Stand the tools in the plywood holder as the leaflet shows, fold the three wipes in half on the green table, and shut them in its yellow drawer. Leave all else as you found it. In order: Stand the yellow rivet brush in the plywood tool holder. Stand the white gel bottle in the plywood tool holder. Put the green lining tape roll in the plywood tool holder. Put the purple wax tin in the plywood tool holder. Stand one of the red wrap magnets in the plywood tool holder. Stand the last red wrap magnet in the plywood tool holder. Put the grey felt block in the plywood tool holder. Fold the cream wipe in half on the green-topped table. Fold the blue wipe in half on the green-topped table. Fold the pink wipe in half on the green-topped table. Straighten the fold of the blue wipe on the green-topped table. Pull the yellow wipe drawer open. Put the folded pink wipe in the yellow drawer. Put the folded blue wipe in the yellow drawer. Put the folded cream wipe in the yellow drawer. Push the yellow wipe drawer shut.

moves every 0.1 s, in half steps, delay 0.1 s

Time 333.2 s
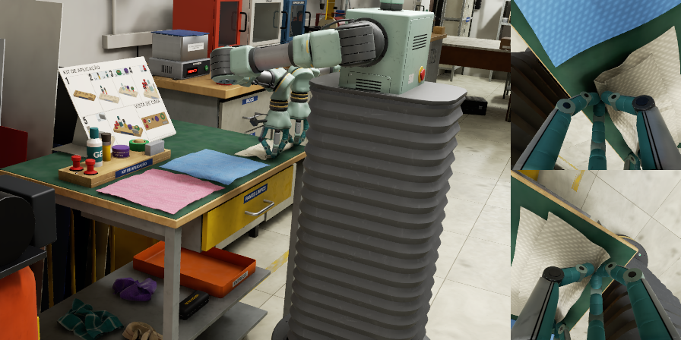C518 R544638768500600500588500452000t500488644i506504643m496503642e595568815 L525638730500600500412500547003t500518644i505502645m495503644e485560675

R501504497 L502504499
L501504497
R501502497
R501502497 L501502497
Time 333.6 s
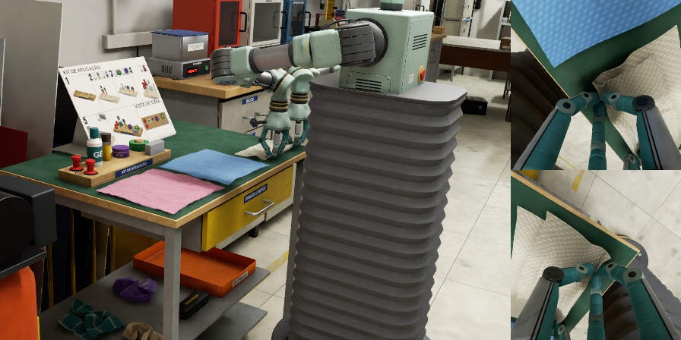C518 R544638768500600500588500452000t500488644i506504643m496503642e595568815 L525638730500600500412500547003t500518644i505502645m495503644e485560676

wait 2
Rt500513493 Lt500513502i503493501m496492502
Lt500515503
Lt500515503i504493501m496492502
L501500497t500516503i503496501m497495501
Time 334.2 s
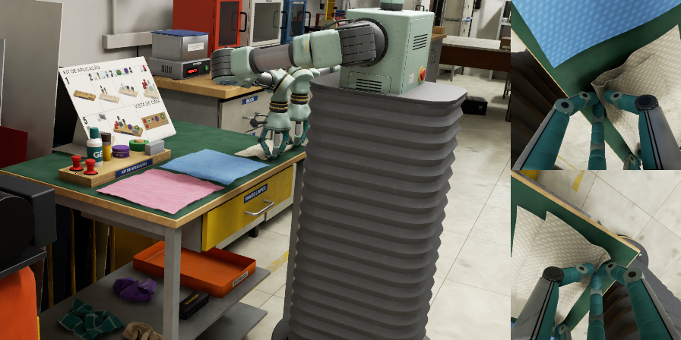C518 R544639768500600500588500452000t500488644i506504643m496503642e595568815 L525639730500600500412500547009t500523645i507498646m493499646e485560676

Lt500516502
Lt500516501
Lt500516501
Lt500515501
